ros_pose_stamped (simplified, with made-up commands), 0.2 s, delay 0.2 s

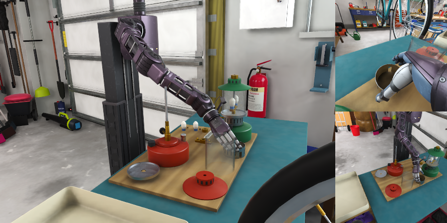R 647 -328 881, 50 29 -82, 50 -86 0, 81, tips 13 -15 101, 18 93 102, 3 94 103, -11 94 99, -23 92 83. Base. Camera 862 -1260 1281, -45 85 -28, 89 46 -4
pose: {position: {x: 0.6468, y: -0.3283, z: 0.8812}, orientation: {x: -0.920, y: -0.248, z: -0.291, w: 0.080}}
gripper: {position: 0.0806}
thumb: {thumb_x: 0.0127, thumb_y: -0.0152, thumb_z: 0.1009}
index: {index_x: 0.0176, index_y: 0.0934, index_z: 0.1015}
middle: {middle_x: 0.0034, middle_y: 0.0943, middle_z: 0.1032}
ring: {ring_x: -0.0105, ring_y: 0.0945, ring_z: 0.0992}
little: {little_x: -0.0233, little_y: 0.0923, little_z: 0.0827}
base: {forward: 0.0000, left: 0.0000, turn_left: 0.000}

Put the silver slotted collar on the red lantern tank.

pose: {position: {x: 0.6468, y: -0.3292, z: 0.8683}, orientation: {x: -0.921, y: -0.248, z: -0.291, w: 0.080}}
thumb: {thumb_x: 0.0127, thumb_y: -0.0153, thumb_z: 0.1008}
index: {index_x: 0.0178, index_y: 0.0935, index_z: 0.1018}
middle: {middle_x: 0.0034, middle_y: 0.0940, middle_z: 0.1030}
ring: {ring_x: -0.0106, ring_y: 0.0943, ring_z: 0.0992}
little: {little_x: -0.0236, little_y: 0.0928, little_z: 0.0824}
base: {forward: 0.0000, left: -0.0002, turn_left: 0.000}
